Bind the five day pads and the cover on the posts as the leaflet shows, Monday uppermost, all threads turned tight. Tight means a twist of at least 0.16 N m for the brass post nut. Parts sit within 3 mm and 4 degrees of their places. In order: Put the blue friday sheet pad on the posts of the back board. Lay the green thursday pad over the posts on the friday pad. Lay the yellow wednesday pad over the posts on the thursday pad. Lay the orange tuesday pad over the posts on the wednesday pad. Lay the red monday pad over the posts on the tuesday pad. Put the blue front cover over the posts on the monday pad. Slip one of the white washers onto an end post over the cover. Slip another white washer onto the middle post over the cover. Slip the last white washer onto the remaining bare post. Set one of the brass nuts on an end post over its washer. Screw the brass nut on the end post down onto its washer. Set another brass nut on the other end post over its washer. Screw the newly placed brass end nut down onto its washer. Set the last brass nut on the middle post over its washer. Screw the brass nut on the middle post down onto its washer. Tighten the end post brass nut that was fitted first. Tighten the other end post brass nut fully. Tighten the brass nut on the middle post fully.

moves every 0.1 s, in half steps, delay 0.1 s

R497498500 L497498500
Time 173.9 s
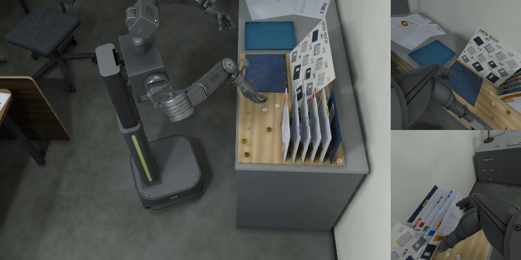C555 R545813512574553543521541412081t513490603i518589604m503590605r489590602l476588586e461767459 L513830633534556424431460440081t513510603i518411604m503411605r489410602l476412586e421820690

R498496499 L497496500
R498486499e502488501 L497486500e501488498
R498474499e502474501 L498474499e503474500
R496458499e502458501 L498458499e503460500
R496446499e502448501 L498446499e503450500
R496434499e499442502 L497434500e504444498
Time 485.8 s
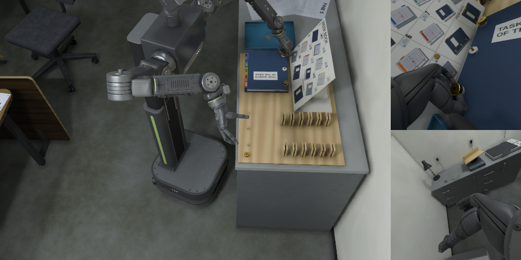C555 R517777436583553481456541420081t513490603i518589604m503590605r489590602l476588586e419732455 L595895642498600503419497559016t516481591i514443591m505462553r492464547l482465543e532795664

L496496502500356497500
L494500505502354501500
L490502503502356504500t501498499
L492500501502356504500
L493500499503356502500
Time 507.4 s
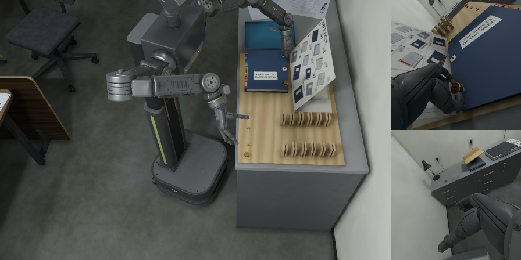C555 R517777436583553481456541420081t513490603i518589604m503590605r489590602l476588586e419732455 L595895642501600502487498599011t516477591i514445592m505462553r492465547l482465543e539803654

hold
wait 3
Lt500489495i502511495
Lt500499500i500501500
Lt500501500i500499500
Lt500502500i500498500
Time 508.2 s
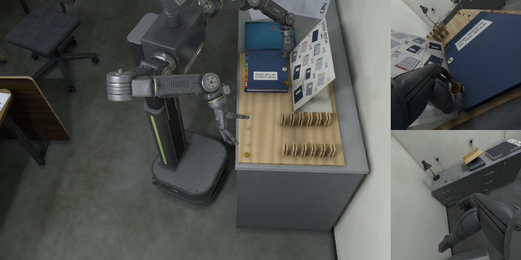C555 R517777436583553481456541420081t513490603i518589604m503590605r489590602l476588586e418732455 L595895642501600502496498600011t516477591i514445592m505462553r492465547l482465543e540804652

Lt500503500i500498499
L498500499t500503501i500498500
Lt500502500i500498500
Lm500500501r500500501l500500501
Lt499500499m500501505l501502502
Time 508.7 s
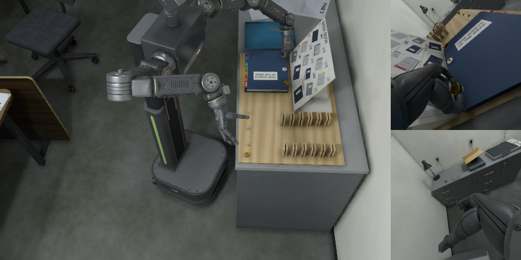C555 R517777436583553481456541420081t513490603i518589604m503590605r489590602l476588586e419732455 L594895642501600502496498600017t516481591i514441592m505462553r492465547l482465543e540805652

Lm500502506r500501505l500502504
Lm500501506r500501504l500501503
Li500500499m500500505
Lt499500500r500500502l500500501
Ll500500501
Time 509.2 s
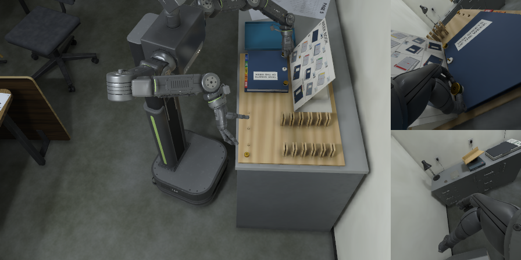C555 R517777436583553481456541420081t513490603i518589604m503590605r489590602l476588586e419732455 L595895642501600502496498600016t515481590i514441592m505464560r492466552l482467547e540805652

L497498500498498499500r500500503l501500503
L497498500501484498500t500499500i500501500r500500502l501501502
L497498500501466498500l500500501
L499498502500430500500r500500501l500500501
L499498502498396499500
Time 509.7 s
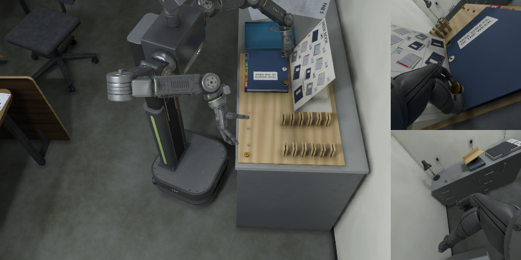C555 R517777436583553481456541420081t513490603i518589604m503590605r489590602l476588586e419732455 L595895642501600502484498599015t514480590i514442591m505463562r492466555l482467549e539803654

L499496502498370499500
L496496502498364499500
L494494501498396499500
hold
hold
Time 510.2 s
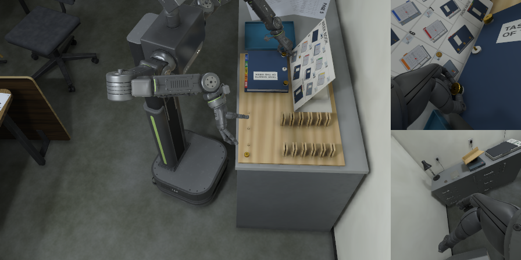C555 R517777436583553481456541420081t513490603i518589604m503590605r489590602l476588586e419732455 L594895642500600502417498556015t514480590i514442591m505463562r492466555l482467550e531794665

L499498502500494500500
hold
hold
hold
Lt500495500i500505500
L497500498
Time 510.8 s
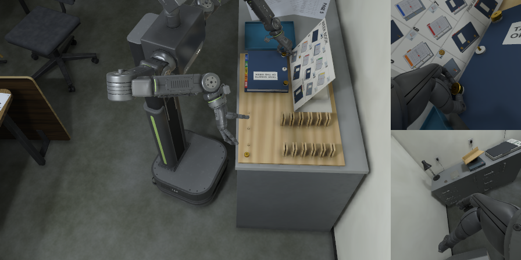C555 R517777436583553481456541420081t513490603i518589604m503590605r489590602l476588586e419732455 L595895642499600502415499552015t514480590i514442591m505463562r492466555l482467550e531793666

hold
Lt501496498i501505498r500500499l500500499
Lt501489495i502511494m500500498r500500497l500500498
Lt502482491i503517490m500500497l501500498
Lt502483492i503516491l501500498
Lt502482492i501518491m500500497r500500498l501499498
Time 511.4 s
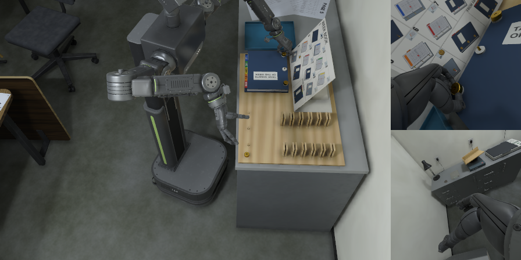C555 R517777436583553481456541420081t513490603i518589604m503590605r489590602l476588586e419732455 L595895642500600502414499552011t514477590i517445591m505463560r492466553l482467548e531793666

Lr500500498
L496498499t504482491m500500497r500500498l500500498
L500498503501504498500
L502500504500512500500t507482490i499517489m500500497r500500498l500500498
L500500503500518500500
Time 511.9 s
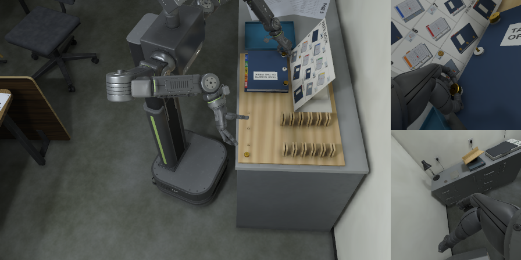C555 R517777436583553481456541420081t513490603i518589604m503590605r489590602l476588586e419732455 L594895641500600502415499553010t512477591i519446592m505463556r492466551l482467546e531793666

L500500503500522500500
L500500503501524498500m500499498r499499498l500499499
L500500503501526498500
L499500502501526498500
L499500502500526500500
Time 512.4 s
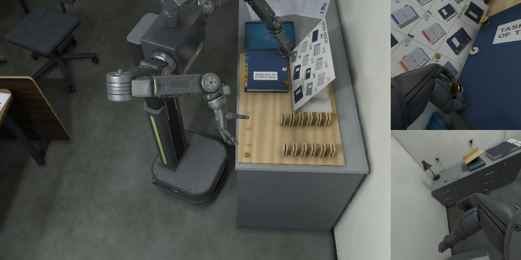C555 R517777436583553481456541420081t513490603i518589604m503590605r489590602l476588586e419732455 L594895642500600502424499565010t517477591i516445592m505462553r491465548l482466544e531794665

L499500502500522500500t501482491r500499499l500499499
hold
Lt499484493i502516491r500499499
Lt500482491i503517489
hold
